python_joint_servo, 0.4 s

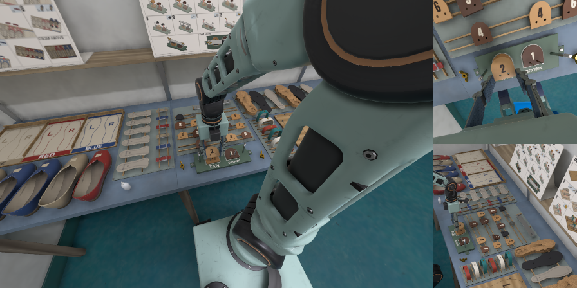R joints -39 -2 -31 132 -1 50 9, 339 43 76, 0 0 -100, 0 -100 0, 56. Torso joints 206. Base. Camera -5 116 552, 62 -16 -77, -25 -97 0
arm.servo_j([-0.685, -0.035, -0.536, 2.304, -0.025, 0.869, 0.165])
arm.gripper.move(0.056)
torso.move(0.206)
base.move(0.000, 0.000, 0.000)

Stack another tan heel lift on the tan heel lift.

arm.servo_j([-0.683, -0.015, -0.536, 2.317, -0.013, 0.839, 0.154])
arm.gripper.move(0.046)
